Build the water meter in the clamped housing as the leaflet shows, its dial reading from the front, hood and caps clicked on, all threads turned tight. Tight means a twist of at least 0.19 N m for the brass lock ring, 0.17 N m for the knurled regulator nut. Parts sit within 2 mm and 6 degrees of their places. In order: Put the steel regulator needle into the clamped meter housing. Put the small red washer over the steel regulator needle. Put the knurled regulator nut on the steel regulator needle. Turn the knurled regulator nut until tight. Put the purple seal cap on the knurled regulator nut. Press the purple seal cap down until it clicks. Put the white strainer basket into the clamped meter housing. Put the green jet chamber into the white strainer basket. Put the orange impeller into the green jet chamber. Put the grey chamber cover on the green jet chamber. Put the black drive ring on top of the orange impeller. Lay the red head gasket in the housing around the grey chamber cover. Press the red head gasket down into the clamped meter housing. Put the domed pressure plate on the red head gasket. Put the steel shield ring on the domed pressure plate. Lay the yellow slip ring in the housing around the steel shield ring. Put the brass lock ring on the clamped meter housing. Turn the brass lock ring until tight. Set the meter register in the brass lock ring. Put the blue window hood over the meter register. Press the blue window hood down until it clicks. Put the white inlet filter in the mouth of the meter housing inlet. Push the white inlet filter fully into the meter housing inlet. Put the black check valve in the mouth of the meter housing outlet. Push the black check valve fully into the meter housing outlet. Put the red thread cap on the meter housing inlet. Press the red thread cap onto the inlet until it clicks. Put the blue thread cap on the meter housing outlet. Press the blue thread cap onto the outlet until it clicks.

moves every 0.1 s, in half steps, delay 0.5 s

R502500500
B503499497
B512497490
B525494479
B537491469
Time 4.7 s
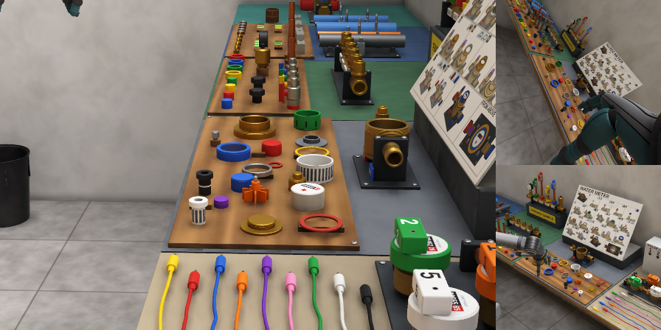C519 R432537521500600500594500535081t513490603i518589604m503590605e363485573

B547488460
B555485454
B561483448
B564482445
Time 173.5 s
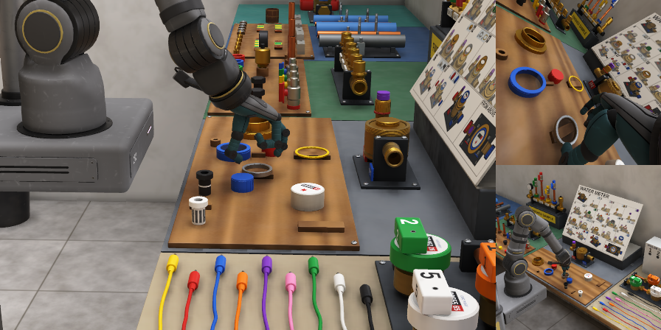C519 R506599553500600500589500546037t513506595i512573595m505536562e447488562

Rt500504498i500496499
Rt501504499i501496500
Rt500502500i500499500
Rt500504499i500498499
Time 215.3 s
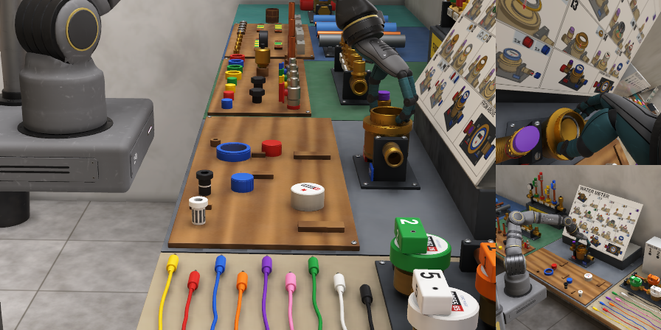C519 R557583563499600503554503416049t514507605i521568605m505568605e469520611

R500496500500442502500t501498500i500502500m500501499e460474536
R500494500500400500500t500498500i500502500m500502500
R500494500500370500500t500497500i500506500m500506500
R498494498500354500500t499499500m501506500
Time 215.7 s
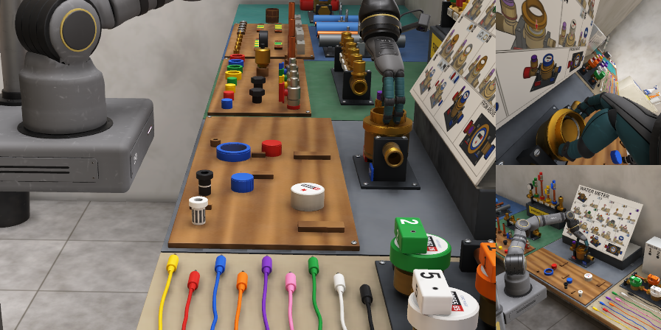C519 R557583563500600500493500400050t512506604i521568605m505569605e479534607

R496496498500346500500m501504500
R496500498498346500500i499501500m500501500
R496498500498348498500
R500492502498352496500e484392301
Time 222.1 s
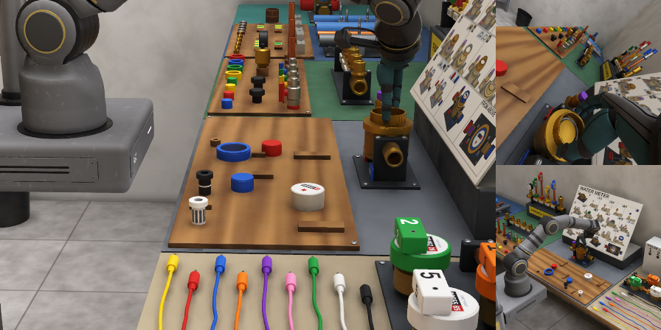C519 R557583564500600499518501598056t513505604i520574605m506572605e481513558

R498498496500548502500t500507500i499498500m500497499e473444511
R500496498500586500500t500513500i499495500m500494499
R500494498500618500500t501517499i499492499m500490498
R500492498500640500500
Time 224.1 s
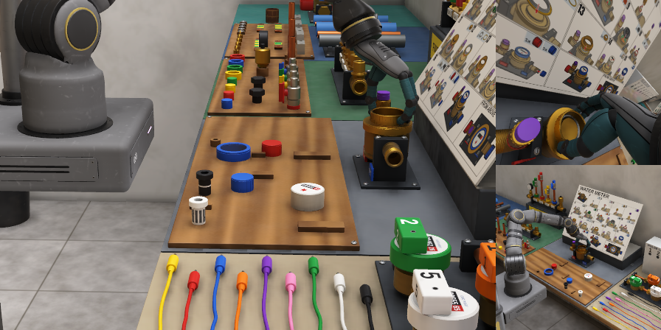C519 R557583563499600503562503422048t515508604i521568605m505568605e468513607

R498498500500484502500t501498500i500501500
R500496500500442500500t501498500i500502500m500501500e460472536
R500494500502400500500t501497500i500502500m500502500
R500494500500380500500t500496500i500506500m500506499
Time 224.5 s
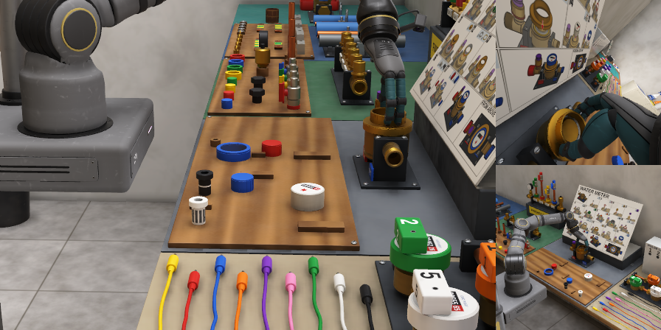C519 R557584563500600500498500400049t511507604i520568606m505569606e477532609

R498496498498390500500t500498500m501506499
R496498498496412500500i499503500m501503500
R498498498498432500500
R498498500498442500500
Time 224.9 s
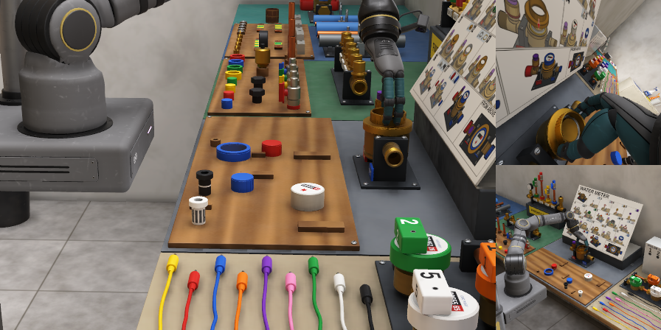C519 R557583563500600500505500400054t513505604i521571606m505571606e478533608

R500496498500446500500
R500498498500440500500
R498500498502416502500
R498500498502392500500e490402345
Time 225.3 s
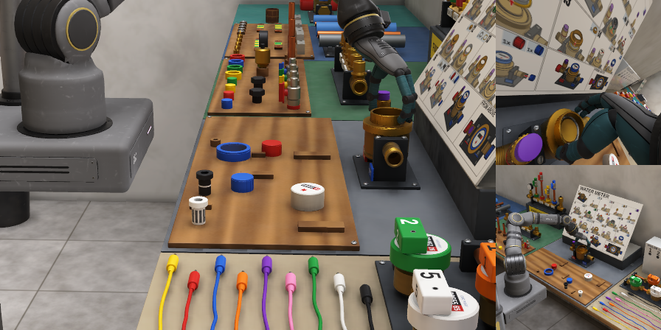C519 R557583563500600500557500418061t513502604i520576606m505576605e469521611

R500496500502374500500
R502488500500368496500
R504486502500362496500
R504488502502354494500m501499500
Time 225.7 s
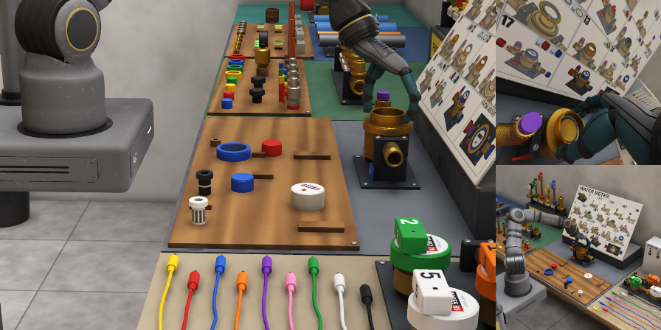C519 R557583563499600500579500439061t513503604i520576606m505576606e466511605

R504490500504348494500e547536402
R504496500504342496500
R502500498504340496500
R500504498504340498500t500501500
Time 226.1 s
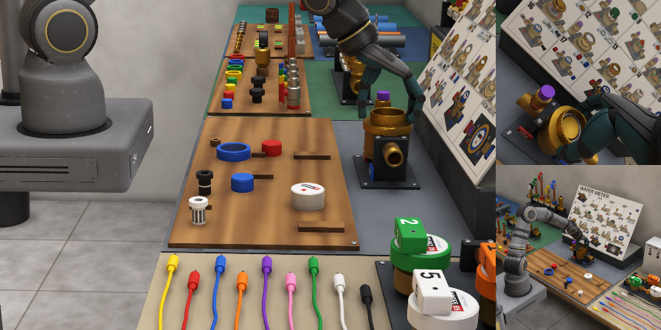C519 R556584563497600500600503497061t513503604i520576606m505576605e466498581

R496508494504354500500t500506500i500496500m499495500
R494508494502372502500
R494508494502408502500t500501500i500496500m500495500
R496504496502444502500i500496500m500495500
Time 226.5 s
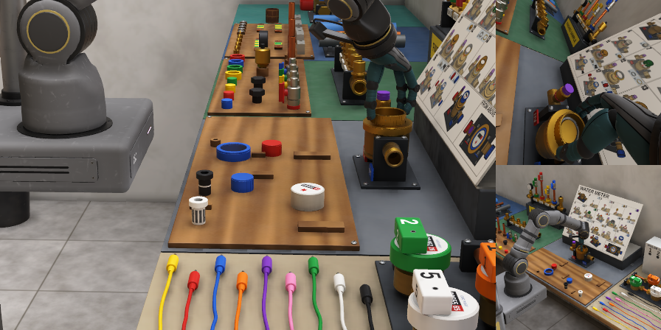C519 R557582564500600498572501569061t513502604i520576606m506575605e471500565

Ri500496500m500495500
R498500498i500496500m500500499
Rt500505500i500499500m500498499
Rt500512500i500496500m500495499
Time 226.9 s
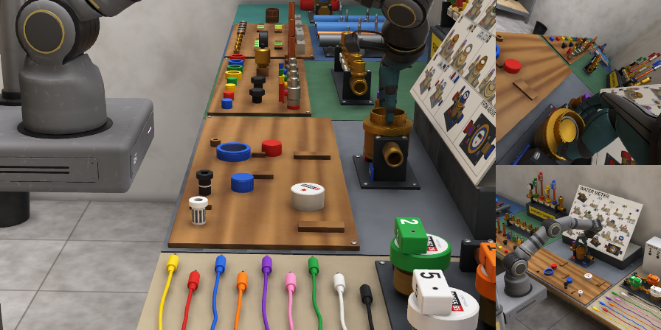C519 R557583564501600500504500600054t513506604i520572606m505571605e484517557

Rt500517499i500493499m500492499
R498498498498518500500t501516498i500492499m500491498
R500496500498544500500t501516498i499491499m500490498
R500494500500580500500
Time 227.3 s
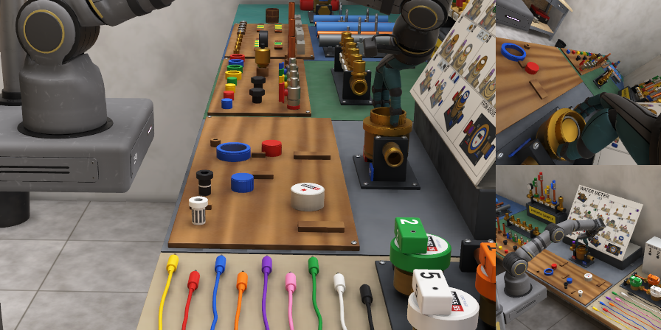C519 R557584564500600500487499599053t513505604i520570606m505570605e488526556

R500492500500614500500e431386527
R498492498500620500500
R498492498500602500500
R498492498500578500500
R498492498500562500500
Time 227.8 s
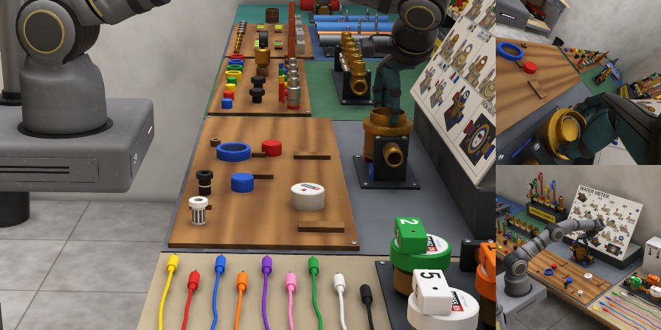C519 R557584563500600500494500600049t512508604i520569605m505569605e487523556

R498492498500556500500
R498490498500554498500
R498490498498572500500
R498490498498600500500
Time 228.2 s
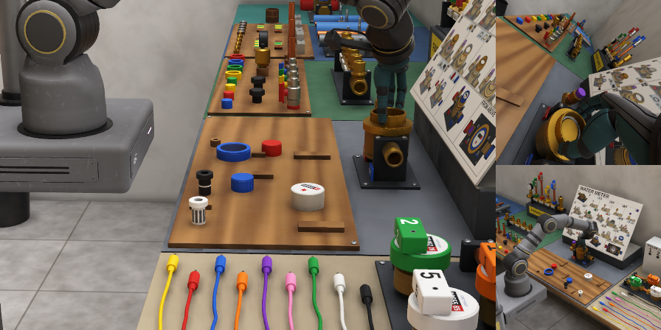C519 R557583564500600500548500587049t513508604i520569605m505568605e477508559

R498490498498624502500
R498492498498634500500
R498494496500636498500t505516498m500490498e479504643
R498496496498638498500
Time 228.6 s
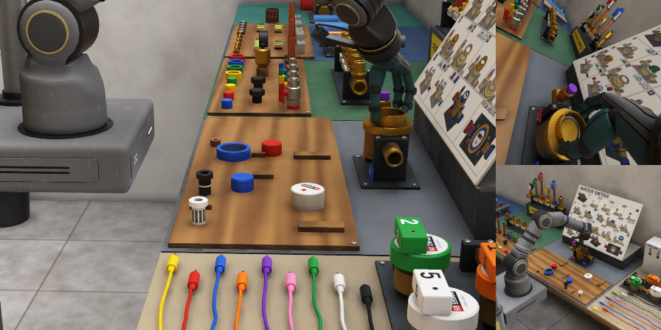C519 R557583564500600500574500568049t512508604i520569605m505569605e472502563

R498498498500472500500
Rt507514499i498491499m498487498
Rt508514499m498488498
Rt502515499i499491500m499489499
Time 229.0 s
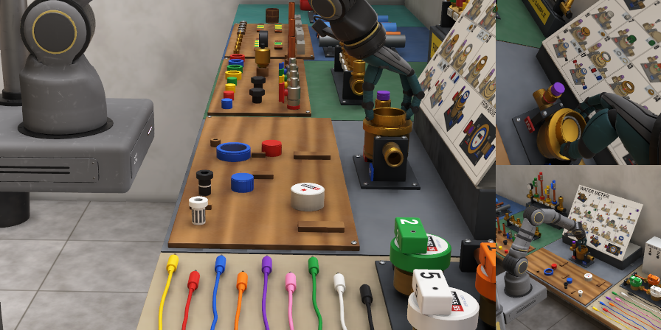C519 R557583564498600500598502518049t509509604i520569605m506570605e466497572

hold
Rt495509499i500494500m501494499
R500498502t498502500i500500499m500500499
R500498500500494500500t499499500i500502500m500501500
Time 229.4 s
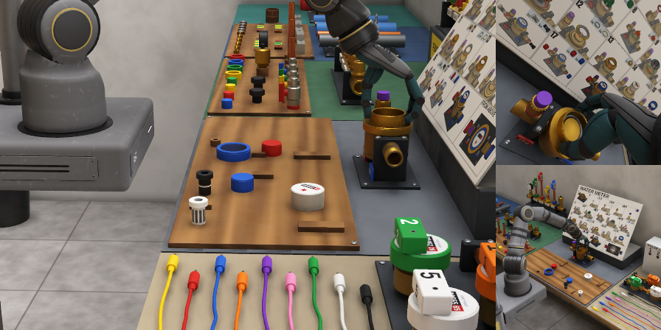C519 R557584564496600502598505480049t512510604i521570605m506571604e467499584

R500498500500486500500t499499500i500502500m500502500
R500500498500476500500t493505499i500497500m502498500
R500500498500470500500t494512499i500493500m502494500
R502500498500470500500t496518498i500490500m501491499
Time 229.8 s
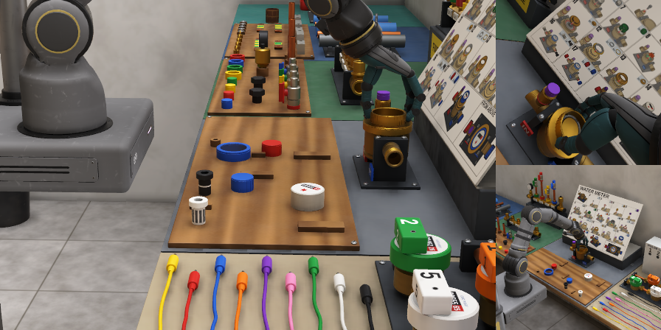C519 R557584563498600500599502510048t520510605i520571605m504570605e466497573

R502500498500478500500t497518498
hold
Rm501492498
R500500498
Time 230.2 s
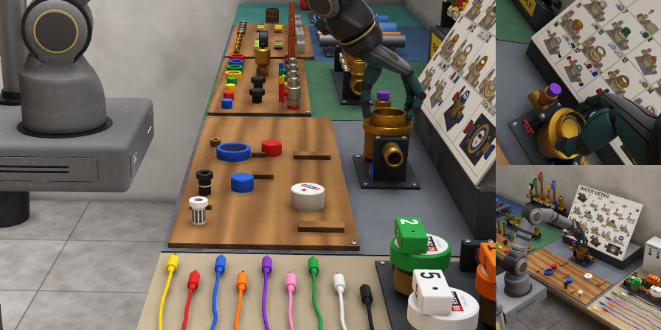C519 R557583564498600500599502516051t518509605i520572605m504572605e466497571

hold
hold
R500500498500508500500
R500500498500520500500
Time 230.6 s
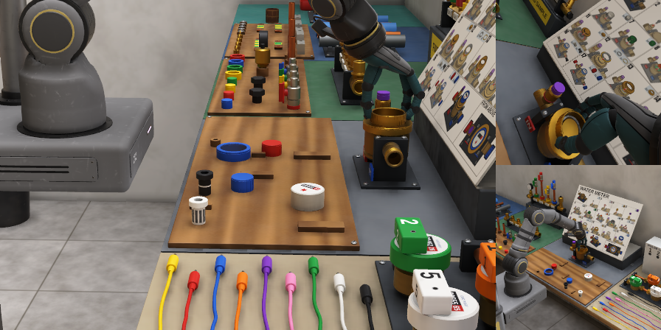C519 R557583564498600500596502528048t520510605i520570605m504570605e467497569

R502500498500532500500
R502500496500542500500
R502500496498550500500
R502500496498554500500t500518497i498493499m500491499
R502500494498556500500
